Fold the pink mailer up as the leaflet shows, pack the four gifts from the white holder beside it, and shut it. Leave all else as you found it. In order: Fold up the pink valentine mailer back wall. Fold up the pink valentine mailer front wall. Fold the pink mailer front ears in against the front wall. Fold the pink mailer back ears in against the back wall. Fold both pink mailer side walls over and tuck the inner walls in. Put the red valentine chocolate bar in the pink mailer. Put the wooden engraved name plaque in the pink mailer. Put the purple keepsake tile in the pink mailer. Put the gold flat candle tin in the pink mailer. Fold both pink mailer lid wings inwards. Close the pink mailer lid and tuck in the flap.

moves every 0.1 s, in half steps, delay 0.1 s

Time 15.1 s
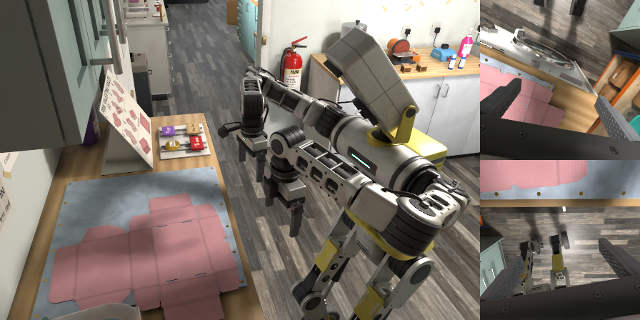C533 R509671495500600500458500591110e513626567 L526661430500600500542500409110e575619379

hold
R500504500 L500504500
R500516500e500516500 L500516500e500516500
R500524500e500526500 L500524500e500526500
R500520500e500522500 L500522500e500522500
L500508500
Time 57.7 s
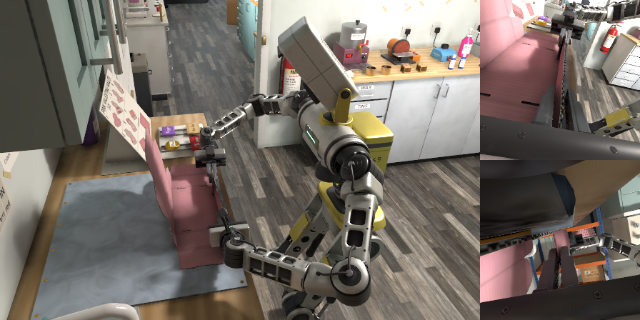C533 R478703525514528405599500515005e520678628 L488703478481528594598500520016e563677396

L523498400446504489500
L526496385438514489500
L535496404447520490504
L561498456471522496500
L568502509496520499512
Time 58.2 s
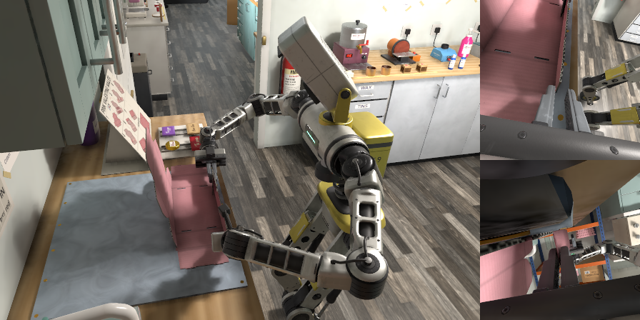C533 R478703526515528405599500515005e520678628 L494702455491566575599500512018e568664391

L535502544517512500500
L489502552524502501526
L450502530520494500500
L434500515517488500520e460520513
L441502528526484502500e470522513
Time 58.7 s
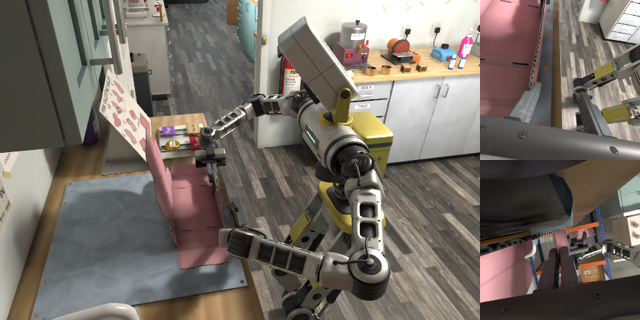C533 R478703526515528405599500515005e520678628 L498703462496559581600500506056e568666391

L454502548534482505500
L468502559535484506500
L476500559531488506500
L482500557522494504500
L490500547513496502488
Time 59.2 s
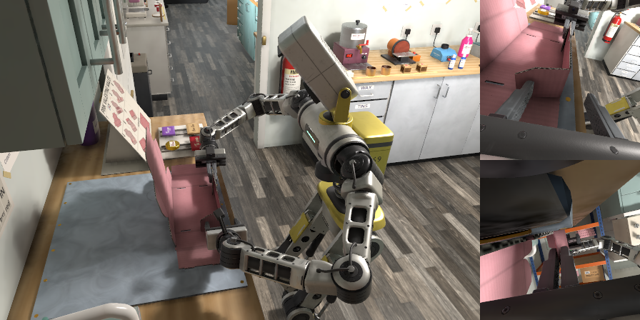C533 R478703526514528405599500515005e520678628 L487703472483536592598500518076e562675395

L501500528506494502500
R498500499500498500523 L512500511503492500461
R490500500500492500500 L512500501500494500500
R481500506502490501534 L508500499500496500466
R475500524509494502500
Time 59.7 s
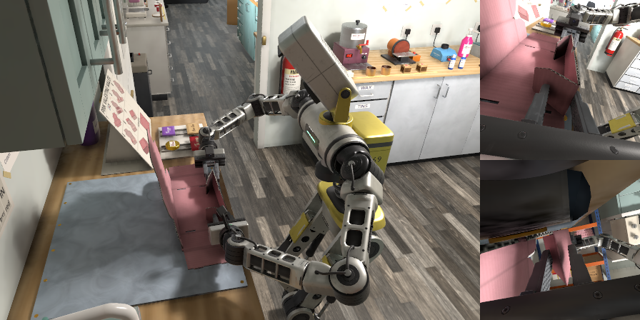C533 R477703526517528405598500518028e519678627 L487703481476528593597500525032e563678396

R475500546519498504506
R480498573534500508500
R488498573538502509500
R494498541524502505500
R499500512507500500500
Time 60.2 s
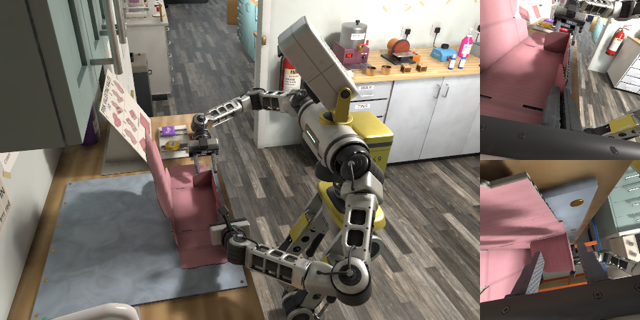C533 R472703539517548414598501520051e519671630 L487703481476528593597500525004e564677396

hold
hold
L500502500500500500510
L500502500500500500508
hold
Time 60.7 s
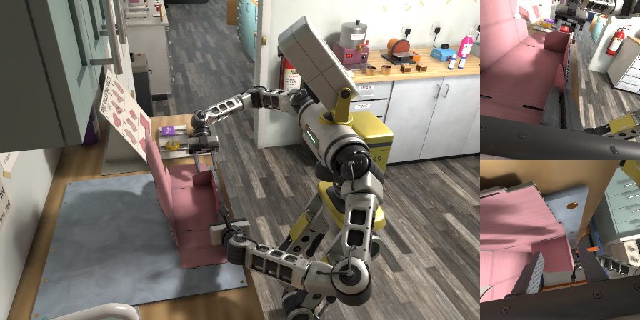C533 R471702541517551416598500520051e519670630 L487703480476528593597500525014e564677396

hold
R498500503503500500500 L498498499500500500516
R482498521513500502500 L492500497500506500500
R463496542525502506491 L487500490500510500526
R442494544528506506500 L486500475494508498500
